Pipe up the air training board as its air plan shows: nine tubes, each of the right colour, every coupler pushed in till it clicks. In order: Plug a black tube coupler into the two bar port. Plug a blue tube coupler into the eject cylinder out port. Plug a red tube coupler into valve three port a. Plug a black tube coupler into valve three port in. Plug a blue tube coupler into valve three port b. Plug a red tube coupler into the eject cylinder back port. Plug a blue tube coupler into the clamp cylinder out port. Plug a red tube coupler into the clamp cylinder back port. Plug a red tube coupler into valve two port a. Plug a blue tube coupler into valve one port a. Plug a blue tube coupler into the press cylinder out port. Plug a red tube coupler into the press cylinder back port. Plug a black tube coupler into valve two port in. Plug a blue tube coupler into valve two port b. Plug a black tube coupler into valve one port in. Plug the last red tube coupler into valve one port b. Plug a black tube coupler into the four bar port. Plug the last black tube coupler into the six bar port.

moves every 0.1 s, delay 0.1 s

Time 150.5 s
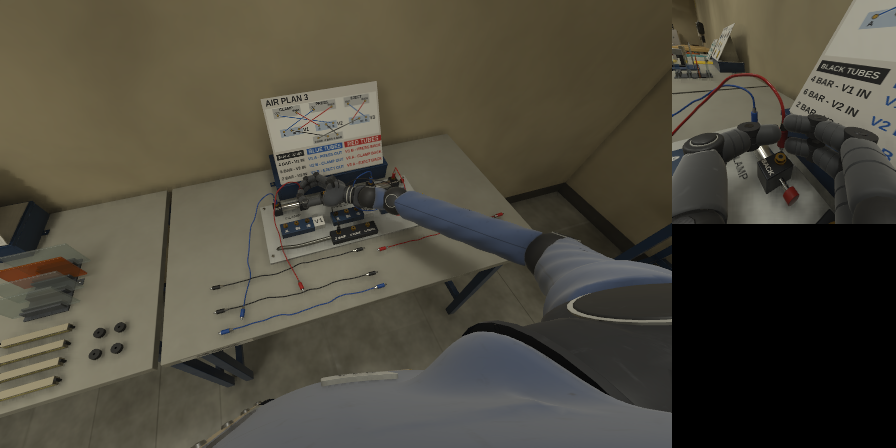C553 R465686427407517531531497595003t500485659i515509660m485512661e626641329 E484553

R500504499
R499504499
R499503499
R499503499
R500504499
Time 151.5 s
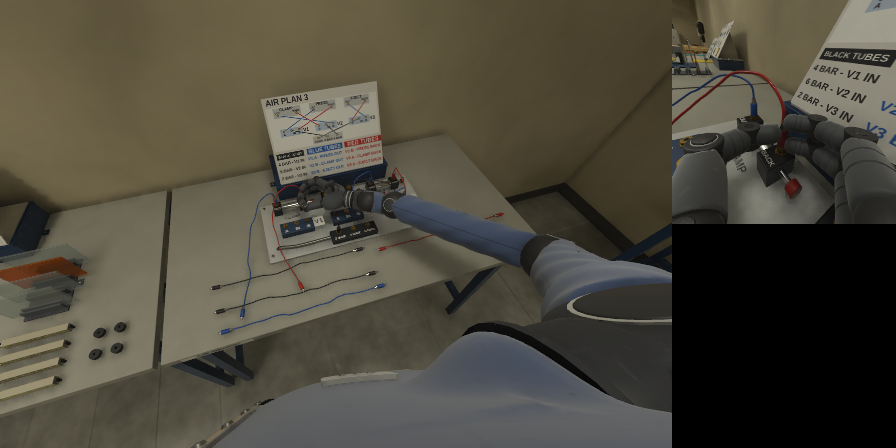C553 R464691427407517531531497595003t500485659i515509660m485512661e624642329 E484553

R500509498
R500508498
hold
R500499499
hold
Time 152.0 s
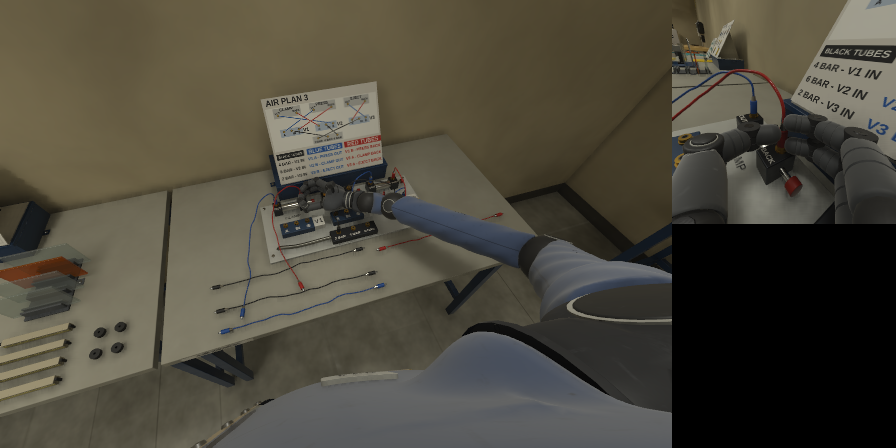C553 R464692428407517532532497595003t500485659i515509660m485512661e623643330 E484553

hold
R500499498
hold
hold
Rt500513492i500491495m500488494
R500499498t500505495i500499497m500496496
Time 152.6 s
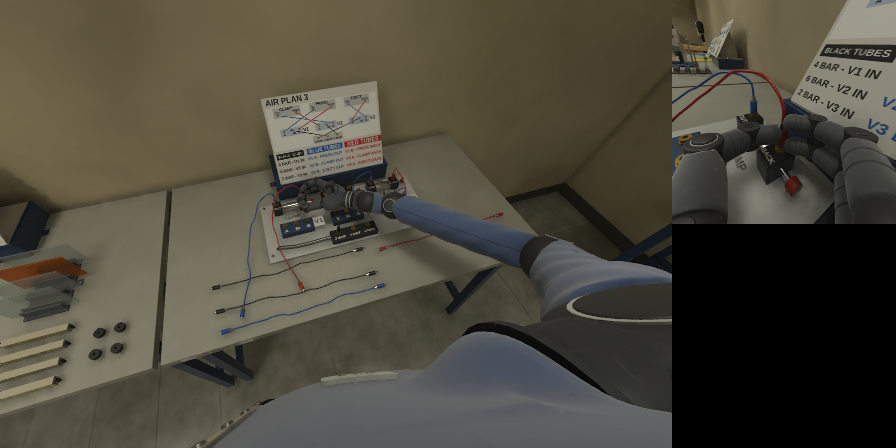C553 R465692427407517531532497595003t500485659i515509660m485512661e624643329 E484553

Rt500495500i500509500m500506499
Rt500490501i500513500m500510499
Rt500489502i500514501m500511500
Rt500494500i500507501m500507500
Rt500499499
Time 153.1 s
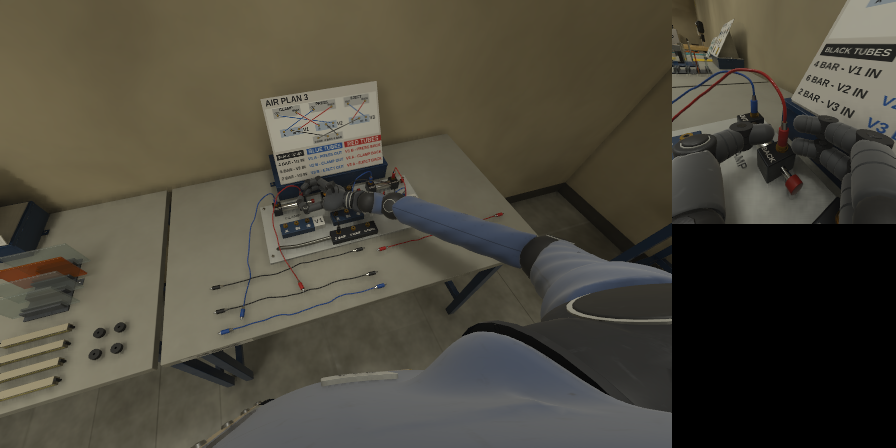C553 R465692427407517531531498595024t500476660i515522660m485522660e624643329 E484553

hold
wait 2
R504498497m500499500
R514496494
R526493490
R537489486
